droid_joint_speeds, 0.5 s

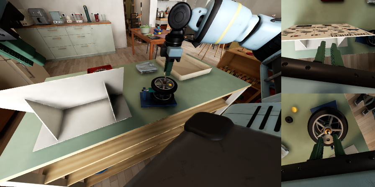R joints -14 112 61 107 109 -98 -18, 453 -391 195, 0 0 -100, -81 59 0, 25. L joints 154 25 -83 99 -81 84 50, 506 25 343, 46 -25 -85, -48 -87 0, 15. Torso joints 344. Base. Camera 202 -49 429, 59 -43 -68, -59 -81 0

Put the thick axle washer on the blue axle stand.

[-0.04, -0.02, -0.03, 0.03, -0.04, 0.06, 0.00, 1.00, 0.00, 0.00, 0.00, 0.00, 0.00, 0.00, 0.00, 0.86, 0.000, 0.000, 0.000, 0.000]
